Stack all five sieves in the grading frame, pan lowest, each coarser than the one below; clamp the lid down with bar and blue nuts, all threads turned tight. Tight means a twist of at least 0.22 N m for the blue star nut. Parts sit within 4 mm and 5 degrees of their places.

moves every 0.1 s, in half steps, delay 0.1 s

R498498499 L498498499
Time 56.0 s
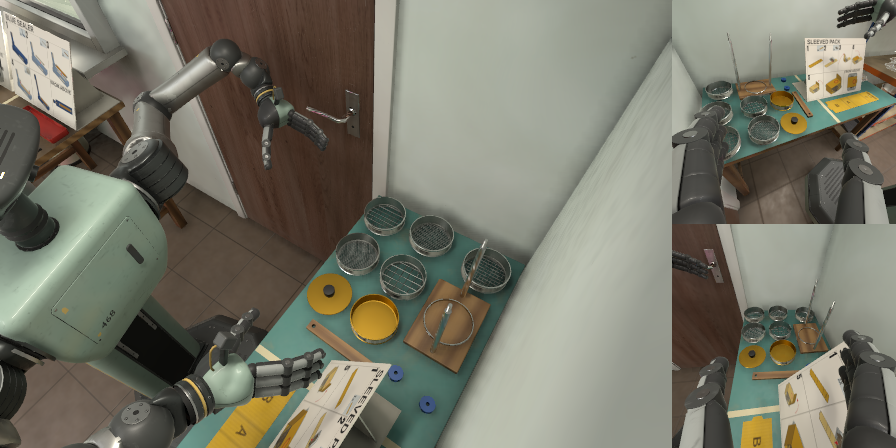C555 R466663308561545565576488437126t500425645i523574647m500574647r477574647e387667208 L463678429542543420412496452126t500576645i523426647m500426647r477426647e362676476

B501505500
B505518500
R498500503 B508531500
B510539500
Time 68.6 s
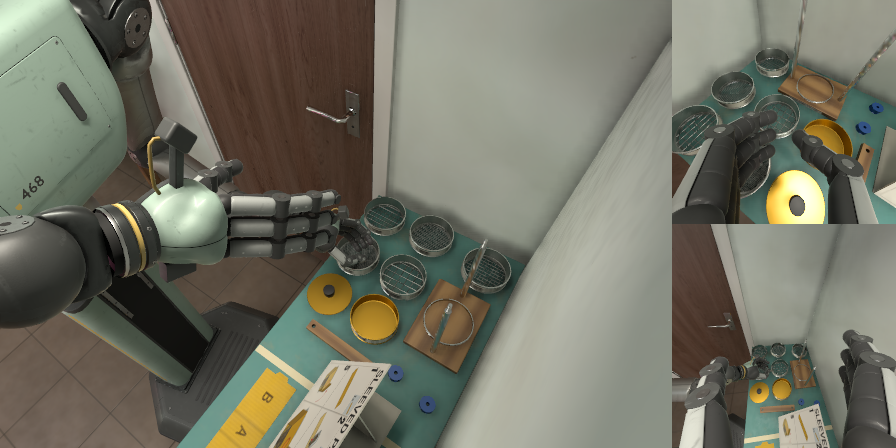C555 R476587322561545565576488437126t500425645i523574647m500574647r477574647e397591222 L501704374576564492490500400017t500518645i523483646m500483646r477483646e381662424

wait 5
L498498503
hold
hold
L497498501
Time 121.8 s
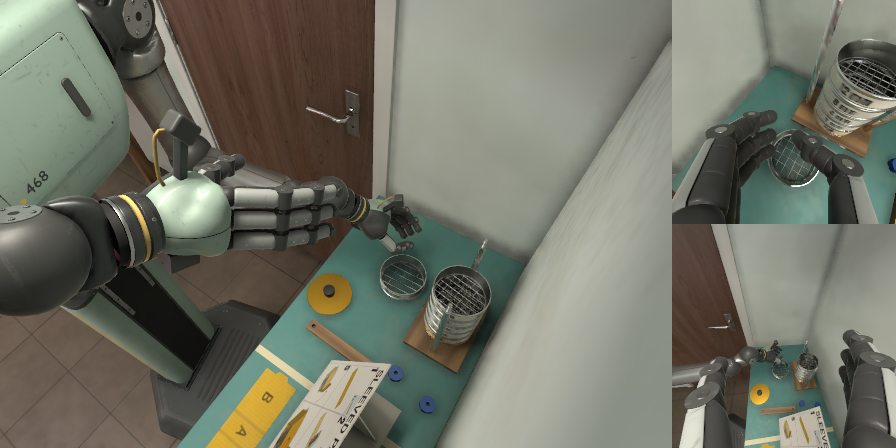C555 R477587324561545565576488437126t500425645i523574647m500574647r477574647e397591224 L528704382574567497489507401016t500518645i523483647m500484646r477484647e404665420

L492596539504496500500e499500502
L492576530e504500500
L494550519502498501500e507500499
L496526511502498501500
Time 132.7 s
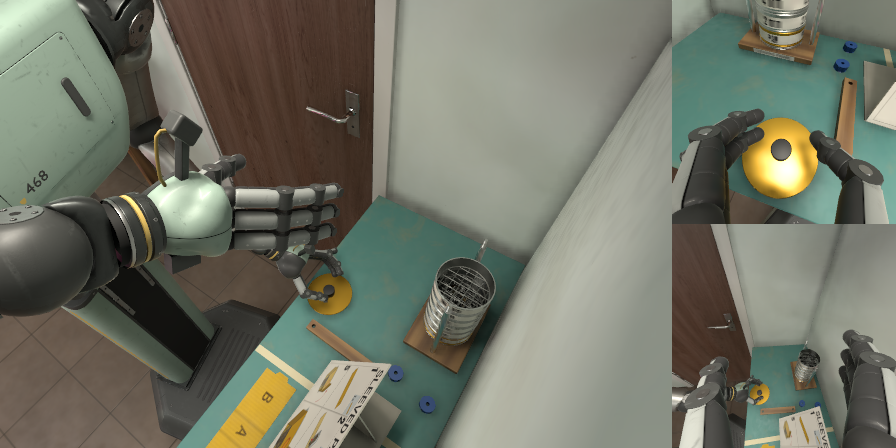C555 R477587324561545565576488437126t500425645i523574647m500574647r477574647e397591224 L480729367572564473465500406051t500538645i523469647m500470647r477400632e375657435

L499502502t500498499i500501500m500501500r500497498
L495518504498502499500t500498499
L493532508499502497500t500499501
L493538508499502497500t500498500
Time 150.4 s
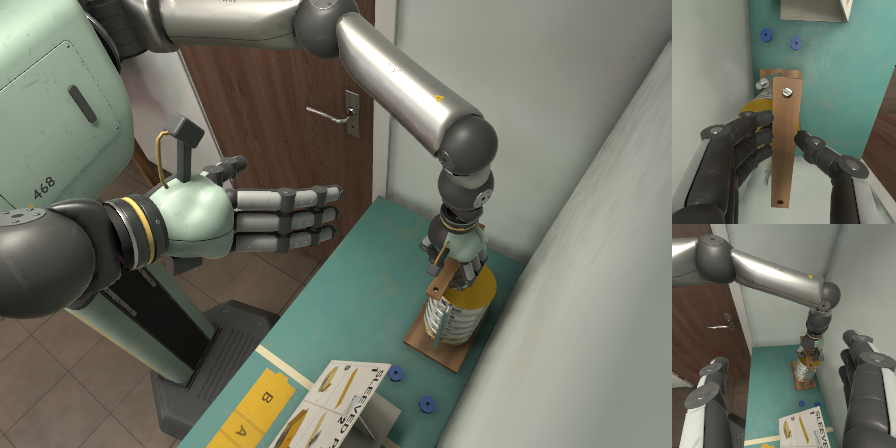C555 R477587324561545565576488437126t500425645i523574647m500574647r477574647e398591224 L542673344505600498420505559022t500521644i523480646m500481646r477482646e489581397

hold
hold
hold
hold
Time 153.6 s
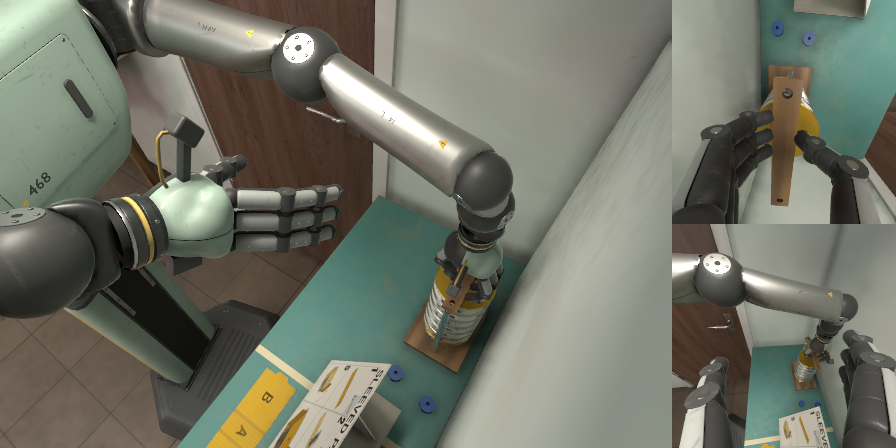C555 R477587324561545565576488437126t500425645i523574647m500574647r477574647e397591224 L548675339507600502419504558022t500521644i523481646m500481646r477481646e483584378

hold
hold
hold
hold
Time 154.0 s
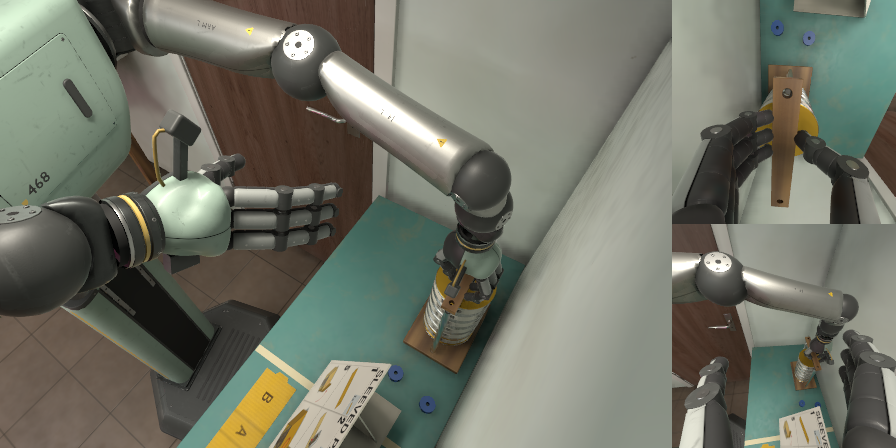C555 R477587324561545565576488437126t500425645i523574647m500574647r477574647e397591224 L548675339508600503419505558022t500521644i523480646m500481646r477481646e483584378

hold
hold
L491496509
hold
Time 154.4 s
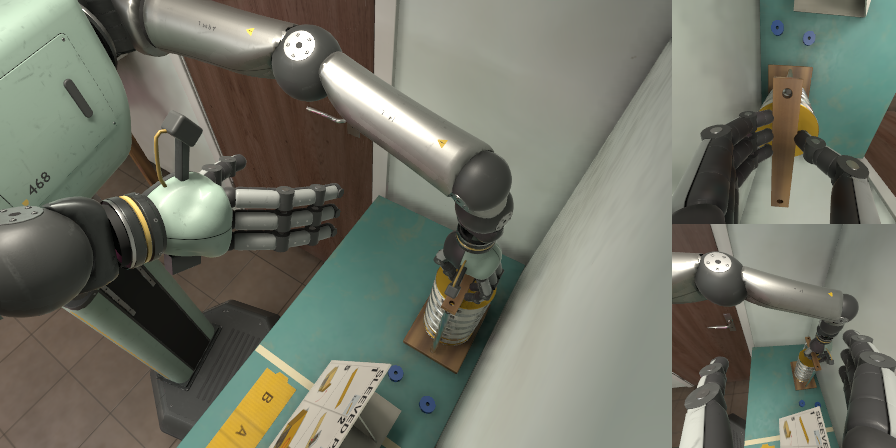C555 R477587324561545565576488437126t500425645i523574647m500574647r477574647e397591224 L548675339508600503419505558022t500521644i523480646m500481646r477481646e483584378

L493498508
hold
hold
L494500503
L493502505
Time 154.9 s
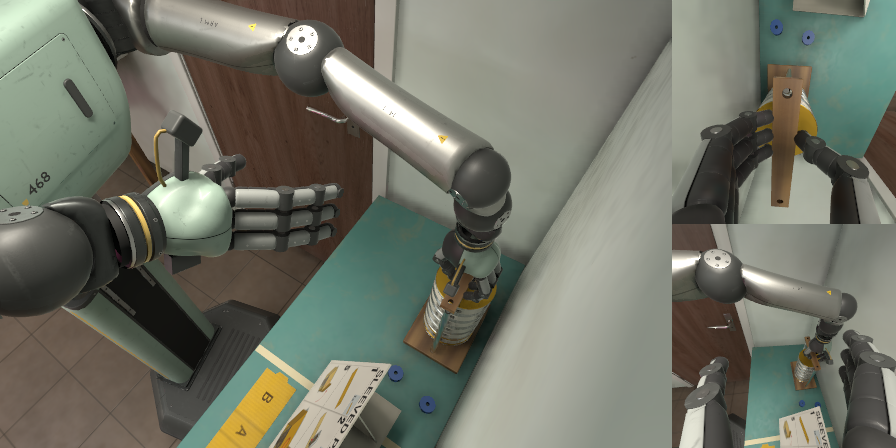C555 R477587324561545565576488437126t500425645i523574647m500574647r477574647e397591224 L548675339508600503419505558022t500521644i523480646m500481646r477481646e484583380

L494504506
L494504506
L494504506499498502500
L494504506496498503500
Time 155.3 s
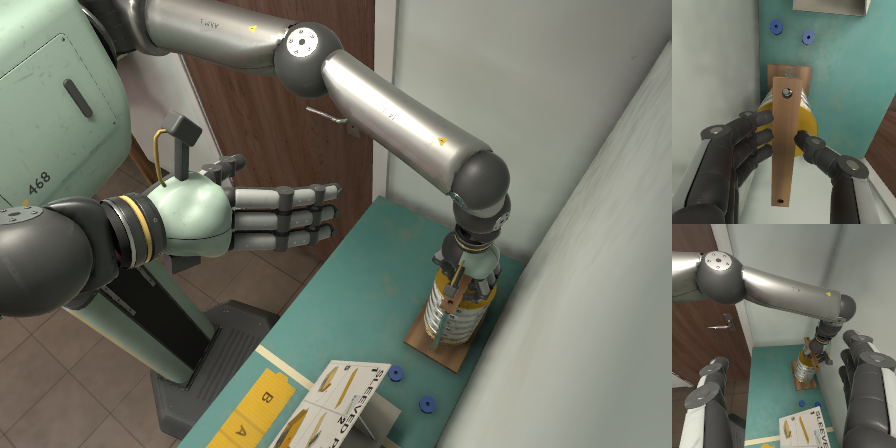C555 R477587324561545565576488437126t500425645i523574647m500574647r477574647e397591224 L548676339508600503419505558022t500521644i523480646m500481646r477482646e484584380

L495502504
L495502504499502502500
L494504503
L493504505
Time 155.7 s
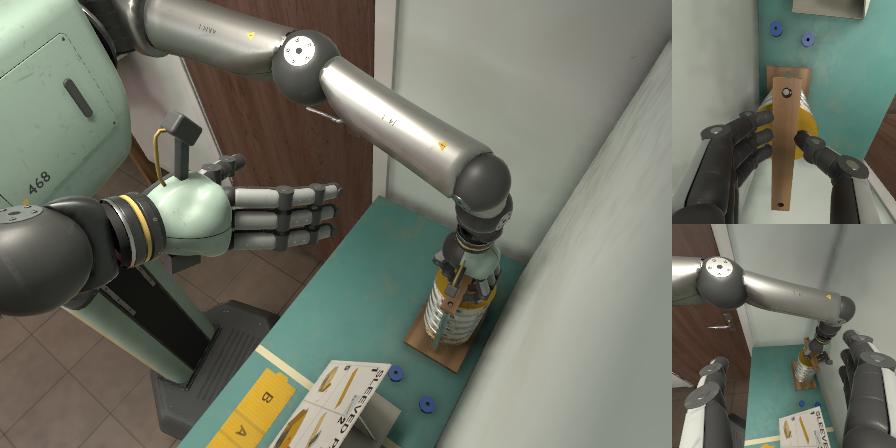C555 R477587324561545565576488437126t500425645i523574647m500574647r477574647e397591224 L548677339506600502419504558022t500521644i523480646m500481646r477482646e483585378

L494502506498500499500
hold
hold
hold
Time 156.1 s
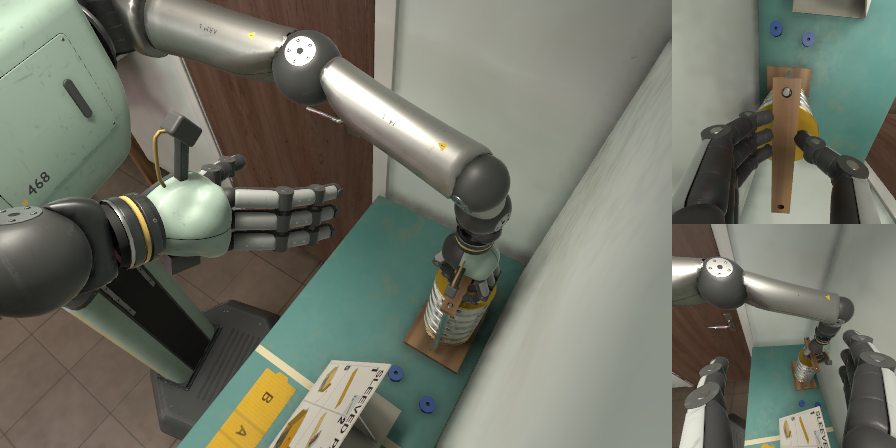C555 R477587324561545565576488437126t500425645i523574647m500574647r477574647e397591224 L548678339507600501419505558022t500521644i523480647m500481646r477482646e483586378

L493494505
L493490505499500502500
hold
L495496504497502501500
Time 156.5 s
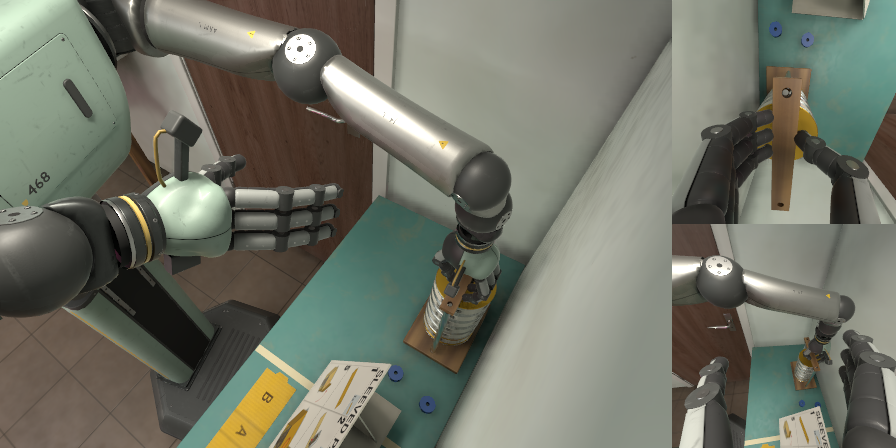C555 R477587324561545565576488437126t500425645i523574647m500574647r477574647e397591224 L548677339506600501419504558022t500521644i523480646m500481646r477482646e483585378

hold
L494498506
hold
hold
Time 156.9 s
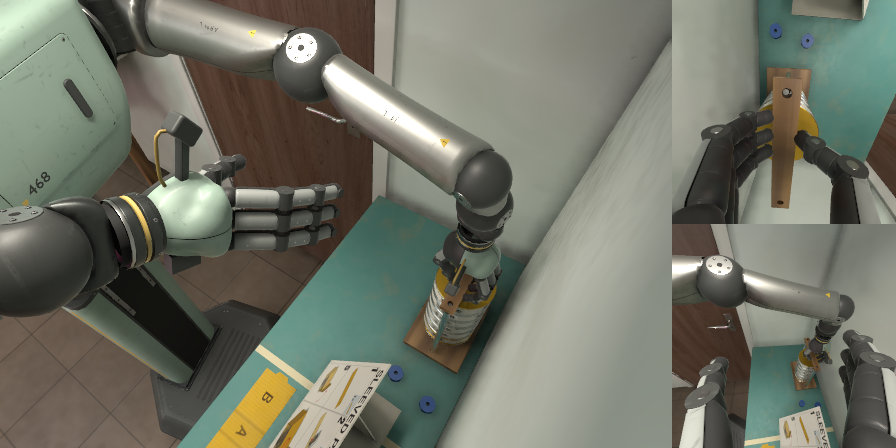C555 R477587324561545565576488437126t500425645i523574647m500574647r477574647e397591224 L548677339506600500419504559022t500521644i523480646m500481646r477482646e483585379

L493504505
L494512506497500501500
L494516506
L494516506t500482494i500511496m500511496r500512496
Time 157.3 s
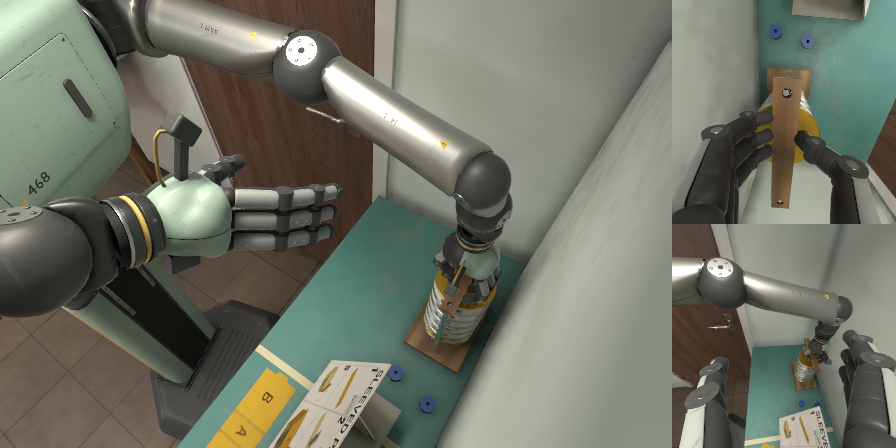C555 R477587324561545565576488437126t500425645i523574647m500574647r477574647e397591224 L548679339505600499419505558022t500521644i523480646m500481646r477482646e483586379

L494514503t500494498i500504499m500504499r500504499
L494510503t500500499i500499500m500499500r500499500
Lt500500499
Lt500500499i500499500m500499500r500499500
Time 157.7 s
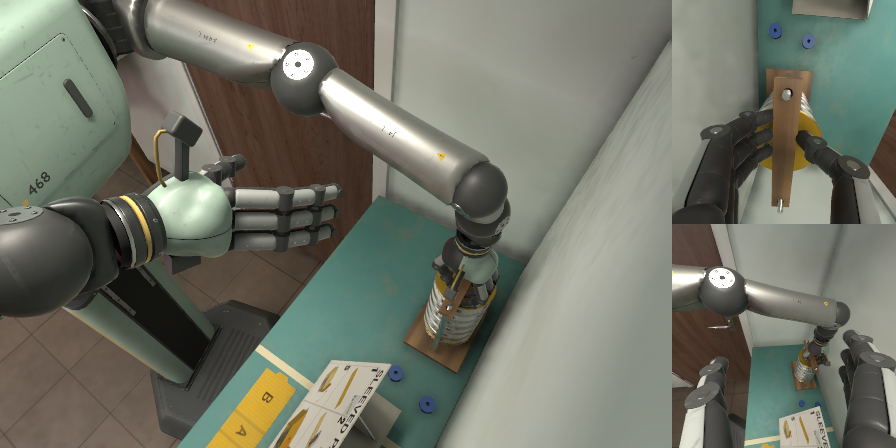C555 R477587324561545565576488437126t500425645i523574647m500574647r477574647e397591224 L548682339505600499419505559025t500523644i523479647m500480646r477481647e482589376

Li500499500m500499500r500499500
Lt500502500i500497500m500497500r500497500
Lt500507501i500492500m500493500r500491500
Lt500510501i500492500m500493500
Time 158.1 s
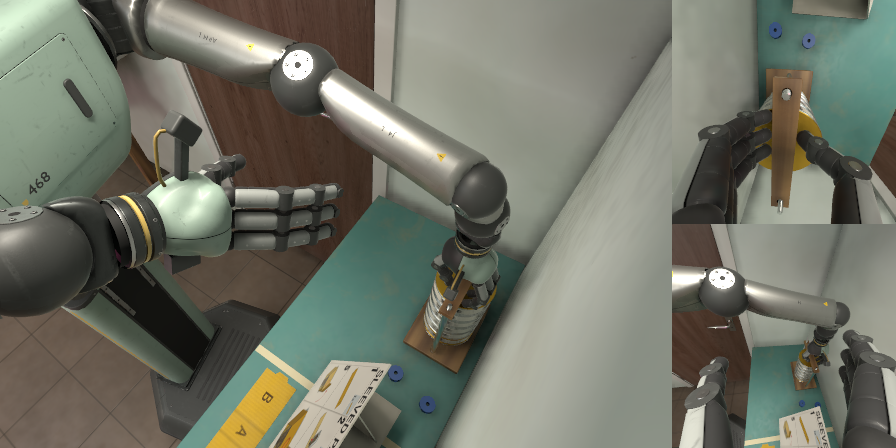C555 R477587324561545565576488437126t500425645i523574647m500574647r477574647e397591224 L548682339505600499419505559029t500524644i523477647m500478646r477478647e482589376

L493498505t500507501m500494501
Lr500497500
hold
Lm500499500
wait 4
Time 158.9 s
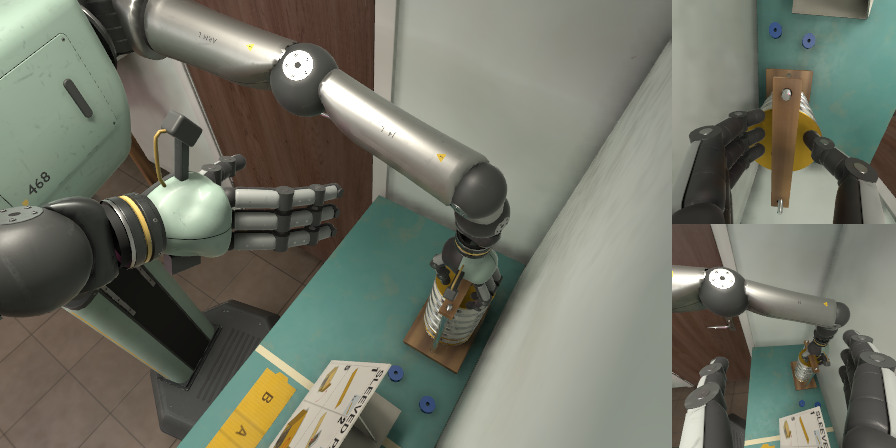C555 R477587324561545565576488437126t500425645i523574647m500574647r477574647e397591224 L548682339505600499419505559043t500531645i523470647m500470647r477471647e482589376

L492498507
hold
hold
hold
hold
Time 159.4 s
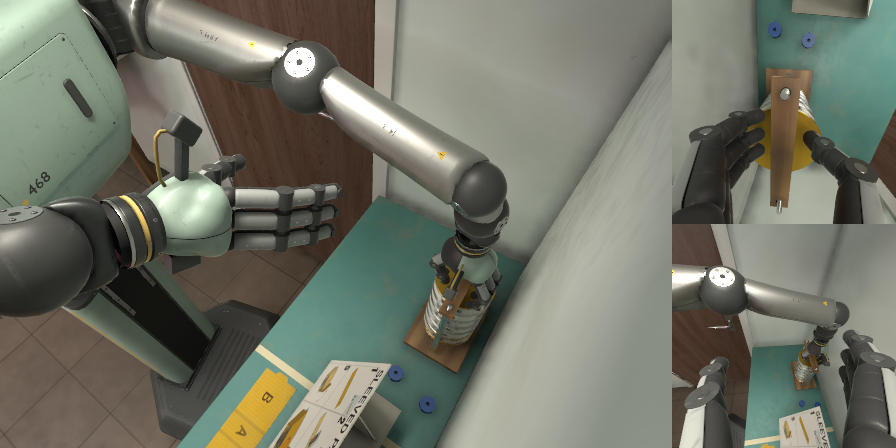C555 R477587324561545565576488437126t500425645i523574647m500574647r477574647e397591224 L548682339505600499419505559043t500531645i523470647m500470647r477471647e482589377

L493476505
L492456507499498502500t500501500i500499500m500499500r500499500
L482450515498496499500
L472452521495496497500
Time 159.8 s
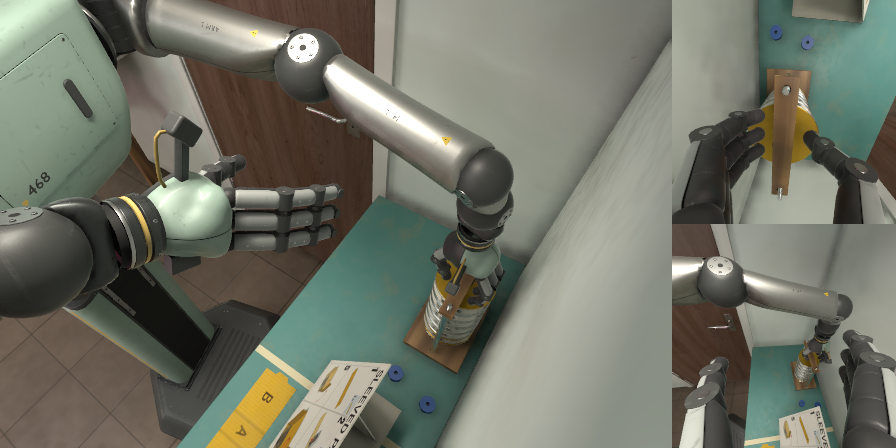C555 R477587324561545565576488437126t500425645i523574647m500574647r477574647e397591224 L547677339505600499418505558044t500532645i523470647m500470647r477470647e483586379

L472448526494494494500r500499500
L460466526492490493500
L446484523489488491500
L439498523487488490500e506506600
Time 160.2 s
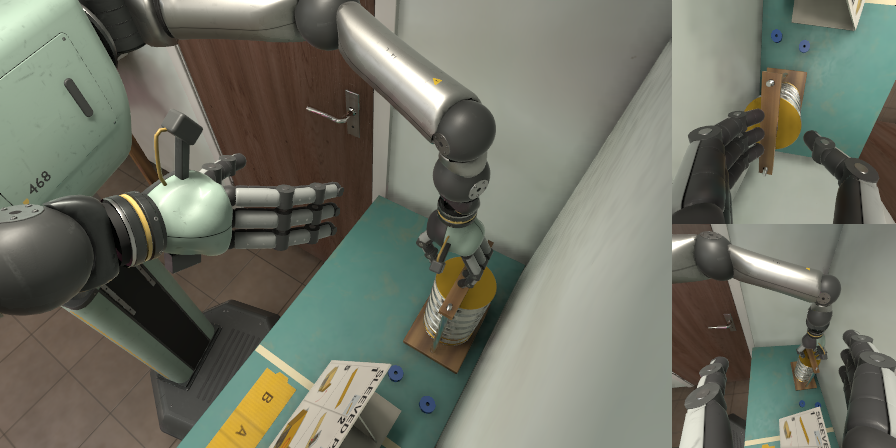C555 R477587324561545565576488437126t500425645i523574647m500574647r477574647e397591224 L540668344511599494416512552045t500532645i523469647m500470647r477469647e490580403

L437526511484484487500
L433558497481480485500
L436576487481480485500
L442582481483482486500
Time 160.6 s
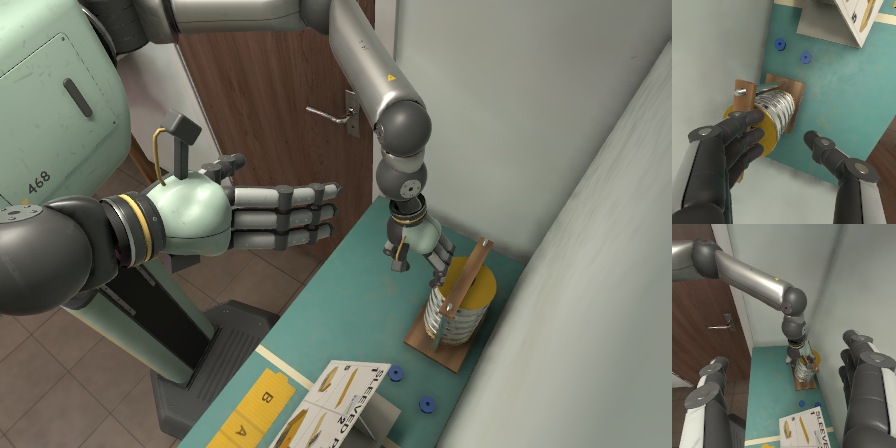C555 R477587324561545565576488437126t500425645i523574647m500574647r477574647e397591224 L526676345522596484412527539045t500532645i523469647m500470647r477469647e490585423

L444582480484484487500
L448578482484484487500
L458564486487488490500
L470542492492492493500
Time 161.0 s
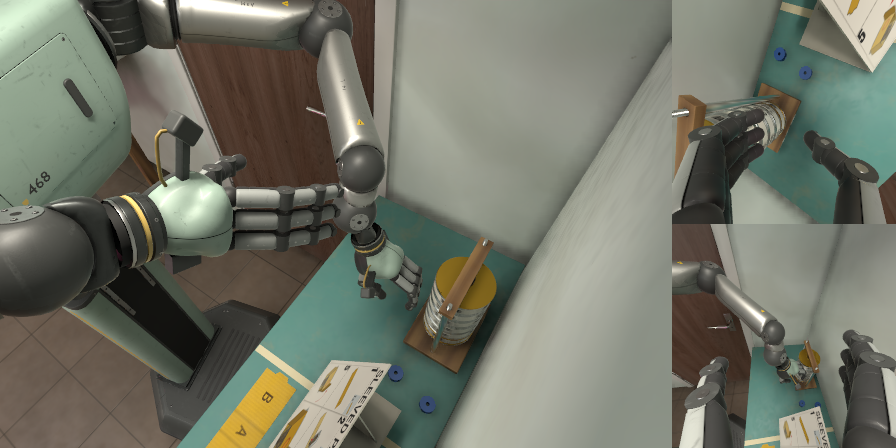C555 R477587324561545565576488437126t500425645i523574647m500574647r477574647e397591224 L515694340534591477411539524045t500532645i523469647m500470647r477469647e487599427

L484520496496496495500
hold
hold
hold
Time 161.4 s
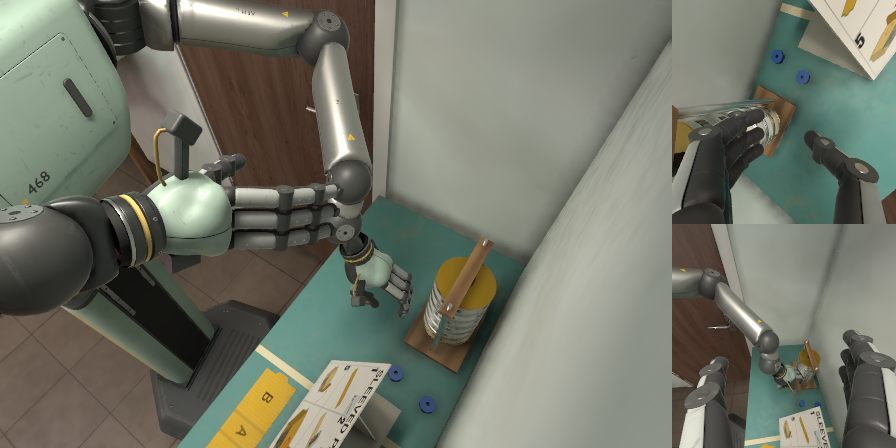C555 R477587324561545565576488437126t500425645i523574647m500574647r477574647e397591224 L513698339537590476411542520045t500532645i523469647m500470647r477469647e486604427

hold
hold
L499498502
L503498499
L504498497
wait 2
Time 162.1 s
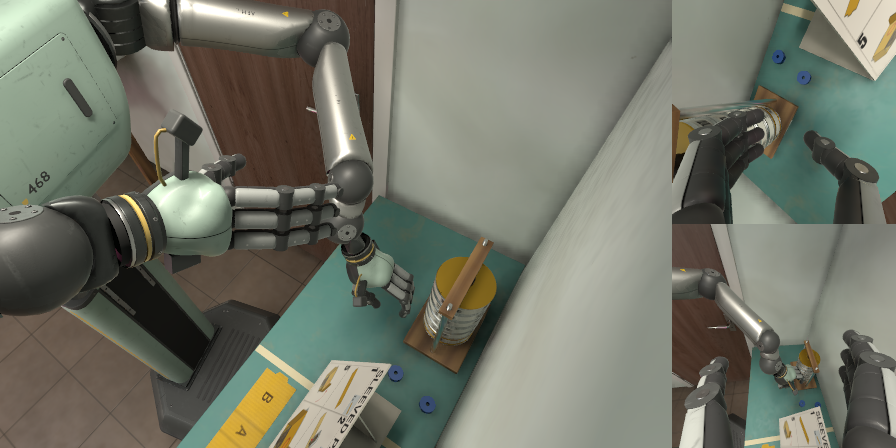C555 R477587324561545565576488437126t500425645i523574647m500574647r477574647e397591224 L514698339537590476411542520045t500532645i523469647m500470647r477469647e486604427

hold
hold
Le489530508
Le477556517
Le470568517
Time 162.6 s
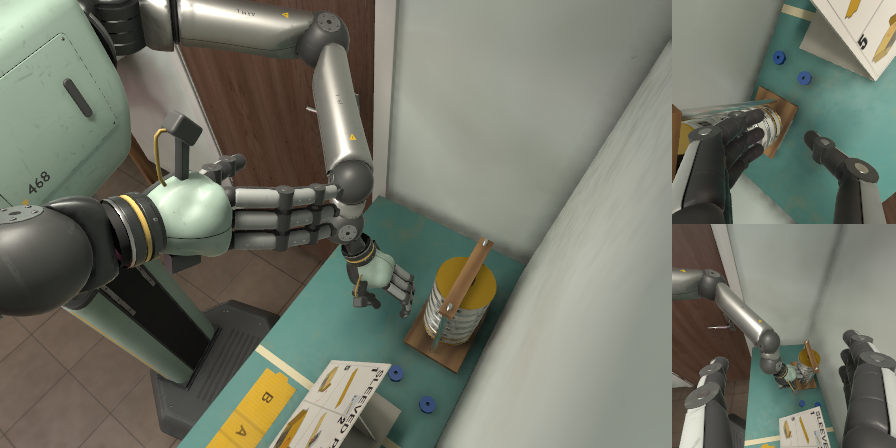C555 R477587324561545565576488437126t500425645i523574647m500574647r477574647e397591224 L514698338537590475412542521045t500532645i523469647m500470647r477469647e485606428

L498500503e468564512
Le464564507
Le462562502
L497500501e460562498
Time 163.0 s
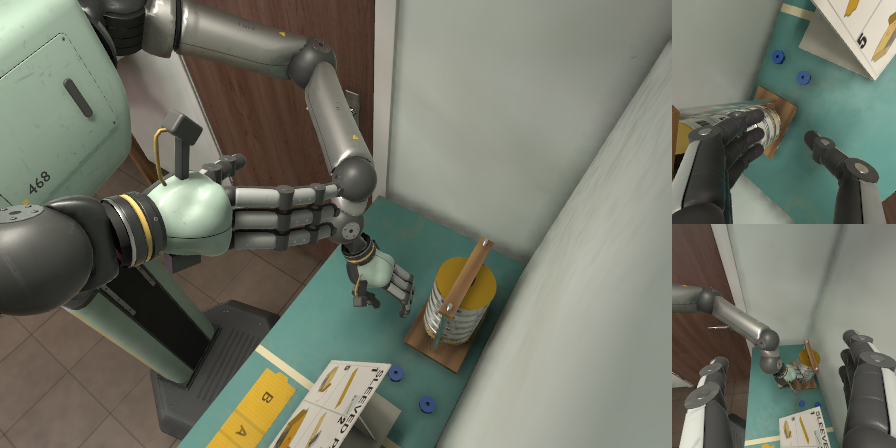C555 R477587324561545565576488437126t500425645i523574647m500574647r477574647e397591224 L514698339537590475411542521045t500532645i523469647m500470647r477469647e478620431

L496500503500500500500e457562494
Le457560492
Le455558486
Le451556482
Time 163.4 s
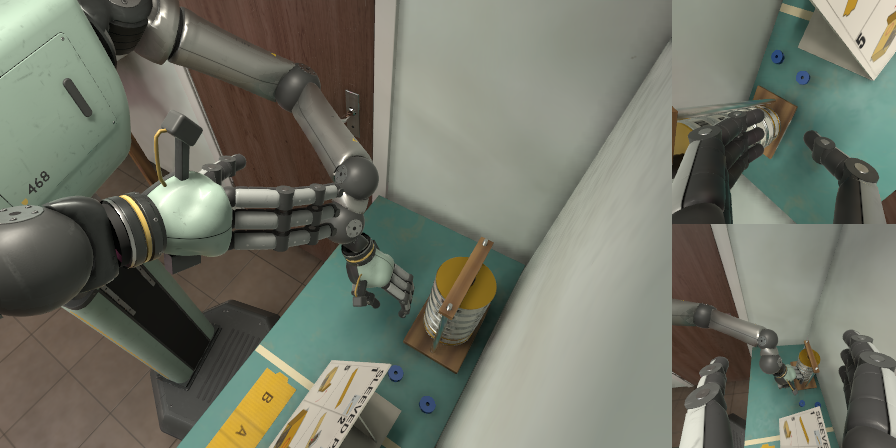C555 R477587324561545565576488437126t500425645i523574647m500574647r477574647e397591224 L514698339536590475411541521045t500532645i523469647m500470647r477469647e469634431

L497500501e448554478
Le446552474
L496500503e445548471
Le444544469
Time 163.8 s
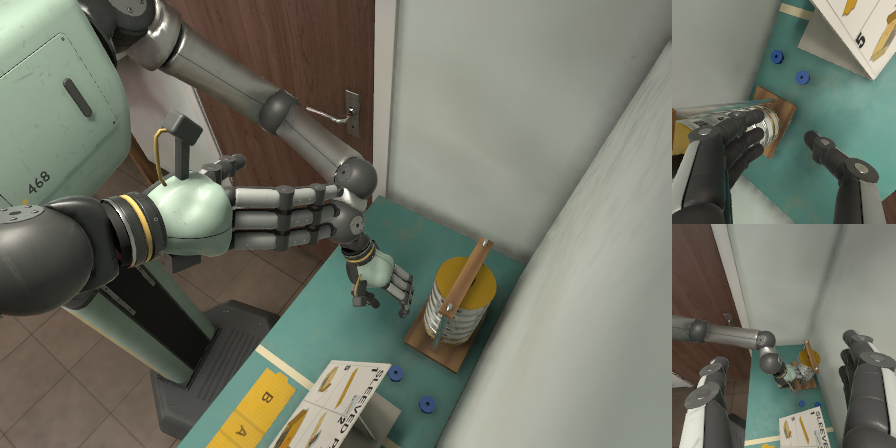C555 R477587324561545565576488437126t500425645i523574647m500574647r477574647e397591224 L514698339536590475411542521045t500532645i523469647m500470647r477469647e457646426

Le445540467
L497500501e446536465
Le450530467
Le451524468
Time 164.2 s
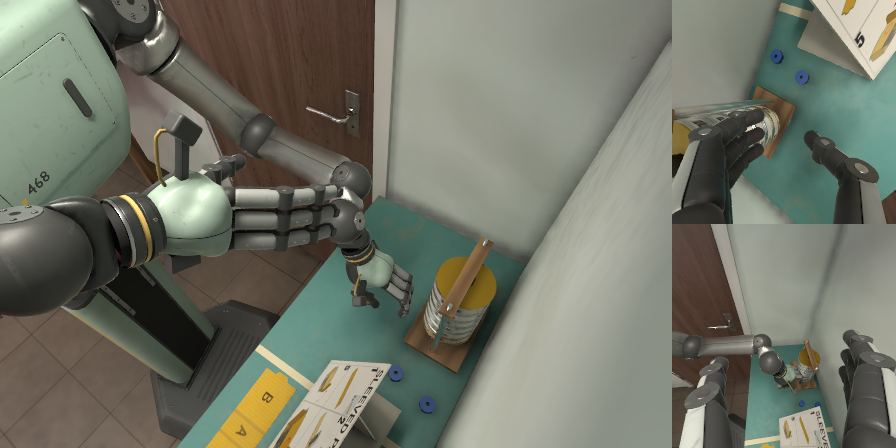C555 R477587324561545565576488437126t500425645i523574647m500574647r477574647e397591224 L514698339536590475411542521045t500532645i523469647m500470647r477469647e445655420

Le456518473
Le460516478
L498500503
hold
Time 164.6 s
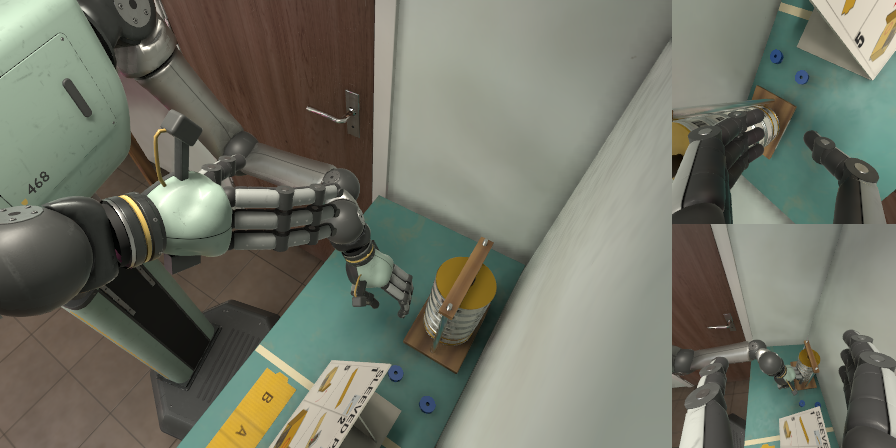C555 R477587324561545565576488437126t500425645i523574647m500574647r477574647e397591224 L514698339536590475411542520045t500532645i523469647m500470647r477469647e434660413

L499498502500500500500
hold
hold
L498484499500492504500
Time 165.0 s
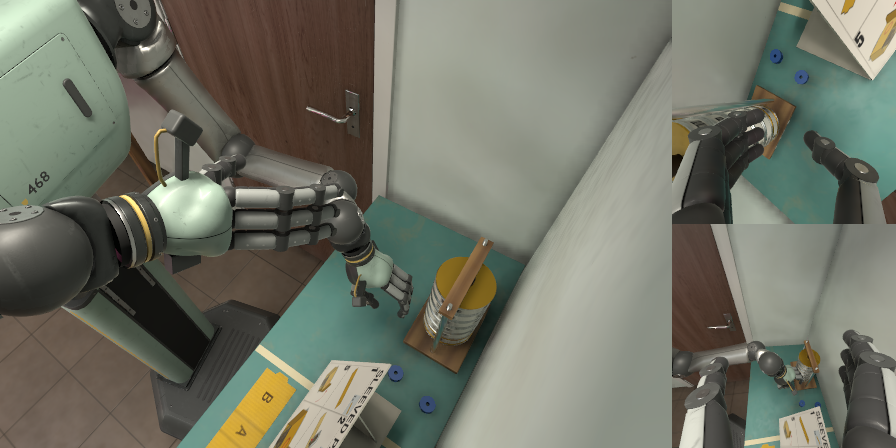C555 R477587324561545565576488437126t500425645i523574647m500574647r477574647e397591224 L514698339536590475411541520045t500532645i523469647m500470647r477469647e433660413

L499474493501480510500
L500486479505470516500
L503508465504462521500
L506534457504458525500
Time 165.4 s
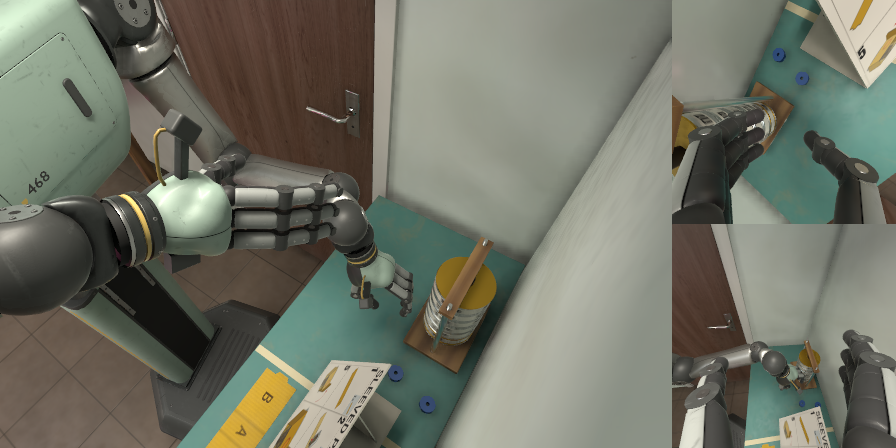C555 R477587324561545565576488437126t500425645i523574647m500574647r477574647e397591224 L514695337533592481407535509045t500532645i523469647m500470647r477469647e432660403

L508550457504456525500
L508562454505456524500
L506570448503456523500
L506572448503456523500
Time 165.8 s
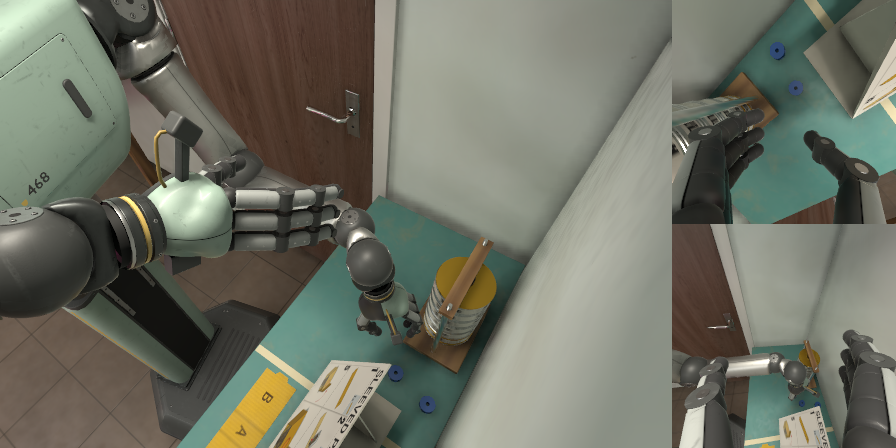C555 R477587324561545565576488437126t500425645i523574647m500574647r477574647e397591224 L516706327519598493404517478045t500532645i523469647m500470647r477469647e441654392

L507566451503460520500
L504550463501470514500
L502534476501480510500
L499516490500490504500
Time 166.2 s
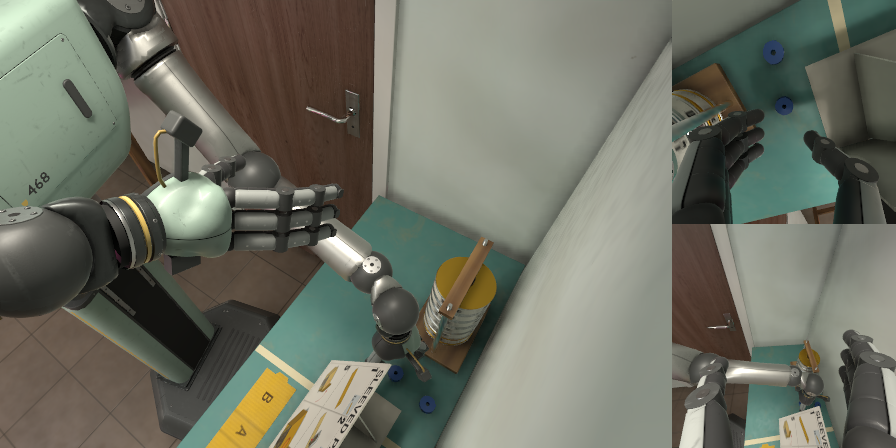C555 R477587324561545565576488437126t500425645i523574647m500574647r477574647e397591224 L517720317504600499413503452045t500532645i523469647m500470647r477469647e452642379

hold
hold
hold
hold
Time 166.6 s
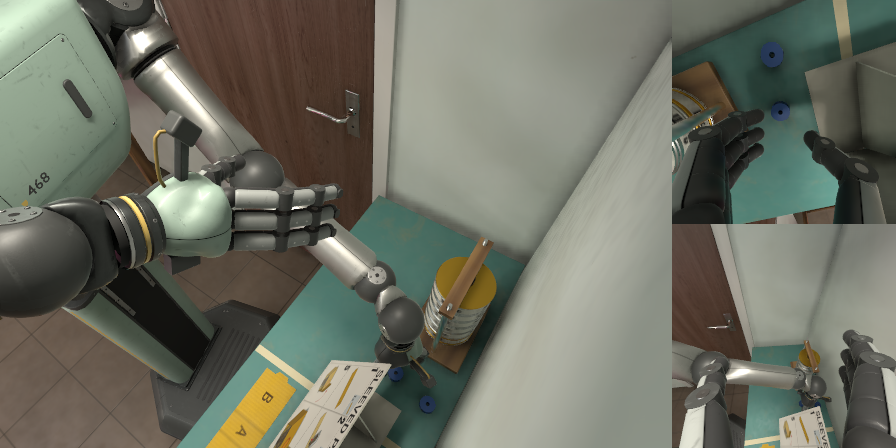C555 R477587324561545565576488437126t500425645i523574647m500574647r477574647e397591224 L517723315502600499415502448045t500532645i523469647m500470647r477469647e453639376

hold
R499504502 L499502502
R498516503e500518500 L498516503e503510495
R497532505e502536501 L496532503e503528495
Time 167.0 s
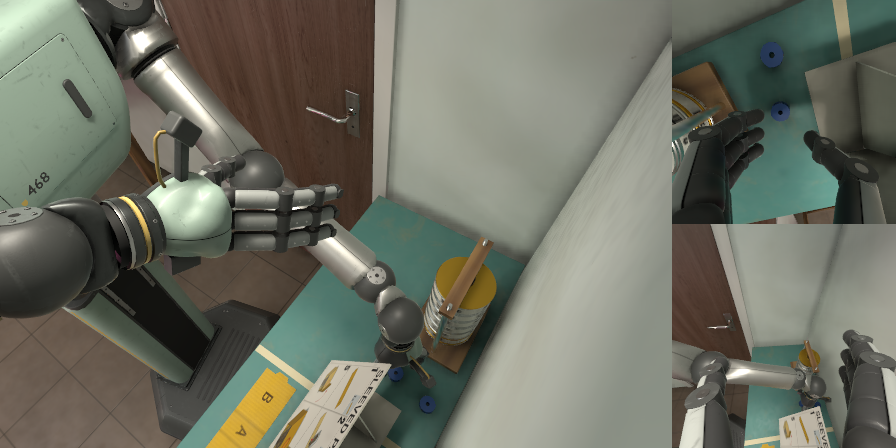C555 R477587324561545565576488437126t500425645i523574647m500574647r477574647e397591224 L518723315502600499415502448045t500532645i523469647m500470647r477469647e454638375

R498542503e502546501 L496542503e503536495
R500544504e500546500 L499542502e506532494
R498540503e500542500 L498538503e505534496
R498524503e504530500 L498522503e503532499
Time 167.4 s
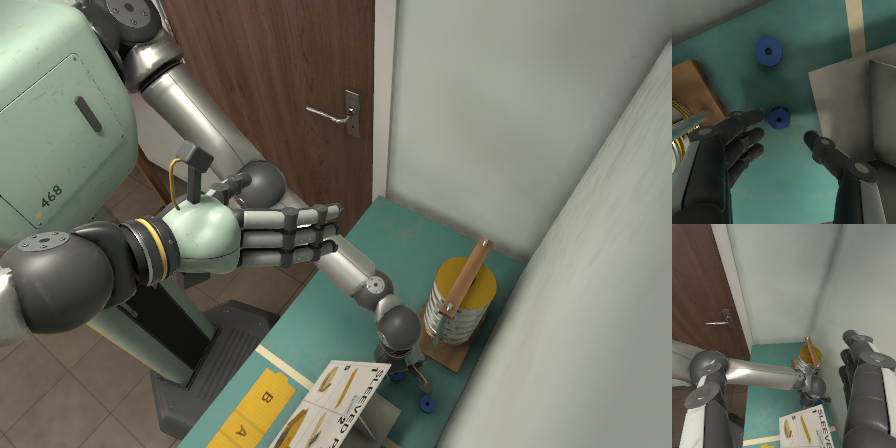C555 R477596324561545565576488437126t500425645i523574647m500574647r477574647e397599224 L517732315502600499415502448045t500532645i523469647m500470647r477469647e454646375

Le503516499
L498498503
hold
hold
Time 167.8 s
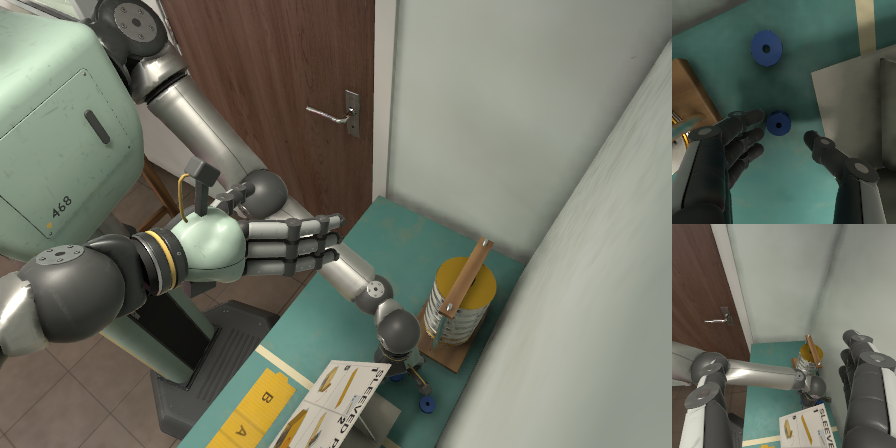C555 R477599324561545565576488437126t500425645i523574647m500574647r477574647e397603224 L517735315502600499415502448045t500532645i523469647m500470647r477469647e453651376

hold
L501500503500506500500
R498498503 L501504503500514500500
L503506504500522500500
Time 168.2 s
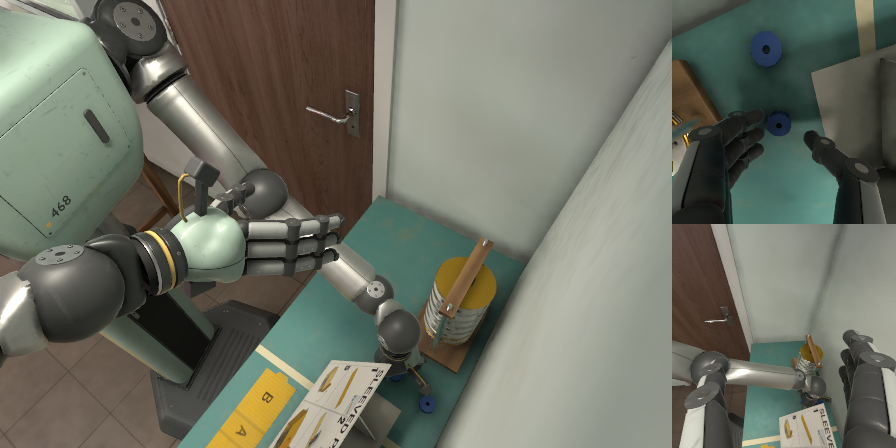C555 R477599324561545565576488437126t500425645i523574647m500574647r477574647e397603224 L518735315502600499414502449045t500532645i523469647m500470647r477469647e454651375

L504508505500528500500
L504514505500522500500
L501522503499512502500t500499500i500502500m500502500r500502500
L499524502t500495500i500505500m500505500r500505500
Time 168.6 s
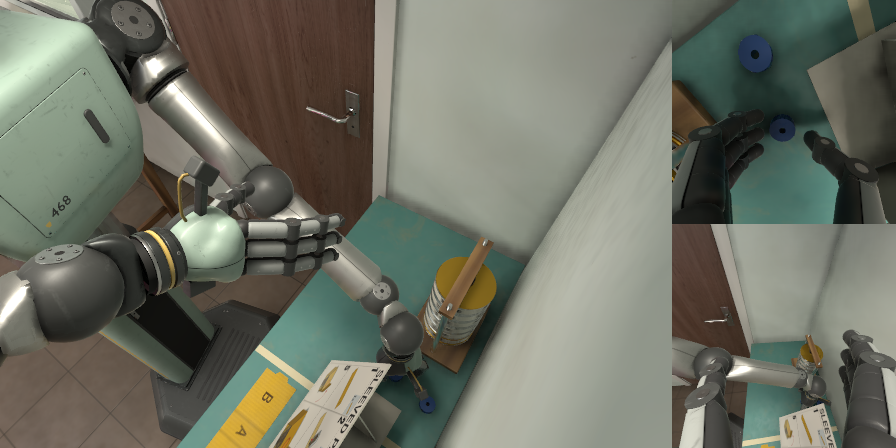C555 R477599324561545565576488437126t500425645i523574647m500574647r477574647e397603224 L519738315502600499406502465045t500532645i523469647m500470647r477469647e457646373

L495520504i500505500m500505500r500505500
L493510505i500505500m500505500r500505500
L494502506501500498500t500495500i500505500m500505500r500505500
Lt500499500i500501500m500501500r500501500
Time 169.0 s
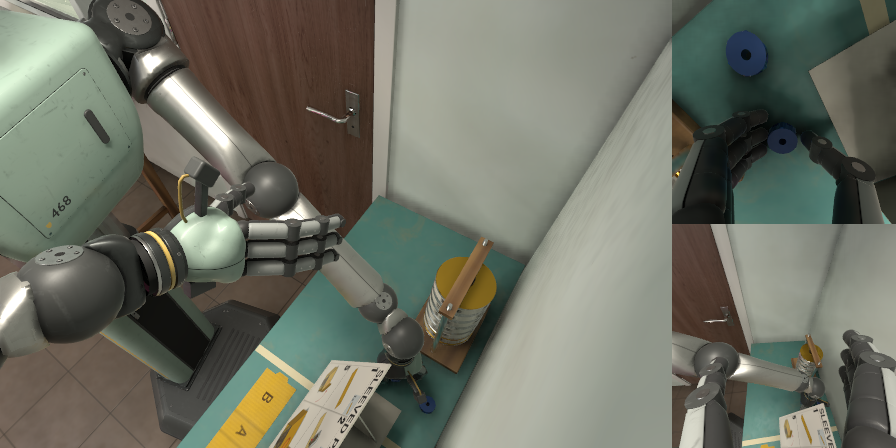C555 R477599324561545565576488437126t500425645i523574647m500574647r477574647e397603224 L520743315501600499406501466036t500528645i523474647m500474647r477474647e460637367

Lt500493498i500503499m500504499r500504499
Lt500484495i500508498m500509498r500508498
Lt500474490i500513496m500514496r500513496
Lt500476490i500512496m500516495r500512496
